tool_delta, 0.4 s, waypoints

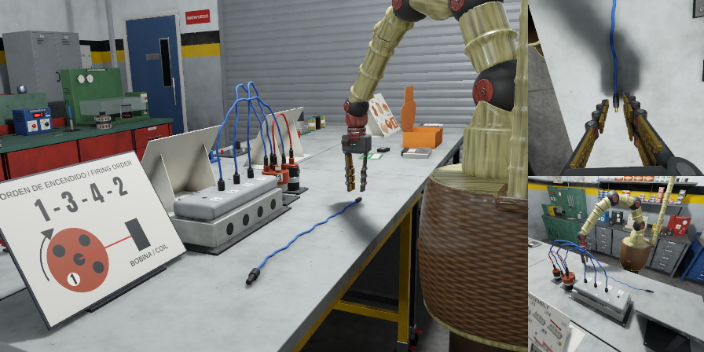R 309 416 1635, 0 100 -1, -83 1 56, 30. Base. Camera 480, -1 22 98, 100 4 0

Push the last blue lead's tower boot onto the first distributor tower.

R500500545499500500500 B500500500
